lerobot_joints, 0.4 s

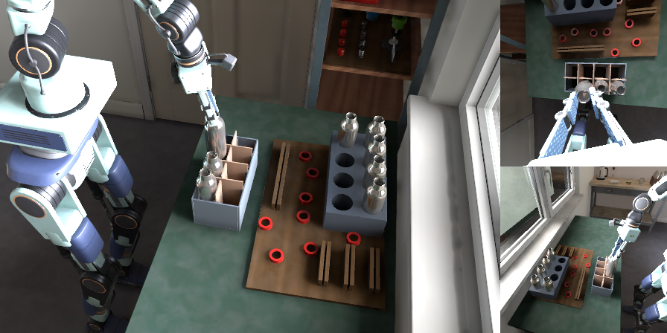R joints -14 6 -13 134 20 32 -32, 398 52 282, 16 15 -97, 31 -95 -10, 28. Torso joints 452. Base. Camera 669 -811 1101, -13 65 -75, 98 21 1
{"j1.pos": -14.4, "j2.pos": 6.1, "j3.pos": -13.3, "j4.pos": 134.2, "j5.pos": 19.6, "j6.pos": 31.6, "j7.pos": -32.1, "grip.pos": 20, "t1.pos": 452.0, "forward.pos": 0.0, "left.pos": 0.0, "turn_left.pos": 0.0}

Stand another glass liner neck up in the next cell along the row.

{"j1.pos": -17.3, "j2.pos": 8.6, "j3.pos": -13.0, "j4.pos": 134.2, "j5.pos": 15.9, "j6.pos": 28.2, "j7.pos": -26.3, "grip.pos": 13, "t1.pos": 452.0, "forward.pos": -0.1, "left.pos": -0.2, "turn_left.pos": 0.0}
